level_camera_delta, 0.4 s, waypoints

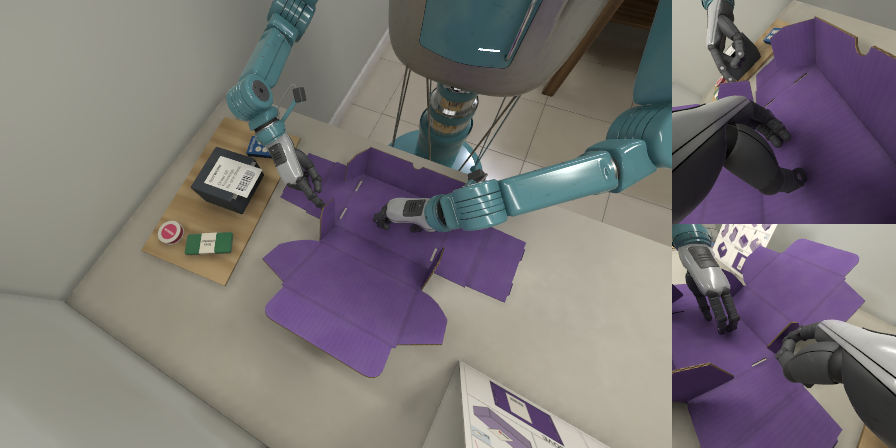R -102 598 338, 50 87 0, 1 -1 -100, 0, tips 33 78 95, 29 110 122, 5 41 64. L 81 640 245, -1 100 0, 95 1 -31, 42, tips 16 -20 123, 21 -77 125, 4 -78 125. Base. Camera 657, -10 93 37, 99 10 0

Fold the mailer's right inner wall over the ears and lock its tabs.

R491504504500512494500t500500501i500500500m500500500 L504511500500500498508t499505501i500498500m500498501 B500500500
